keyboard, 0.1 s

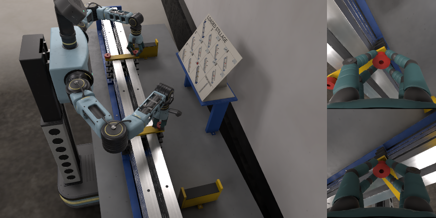R 65 1001 810, 0 100 0, -26 0 -97, 15, tips 19 -14 130, 19 17 130, -19 16 130, -19 -17 130. L -95 1002 1388, 0 100 0, 97 0 -24, 15, tips 19 15 130, 19 -16 130, -19 -15 131, -19 14 130. Base. Camera 1265, 6 74 67, 100 -8 0

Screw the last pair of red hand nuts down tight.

R> x15 L> x14 index 1 0 0 ring 1 0 1
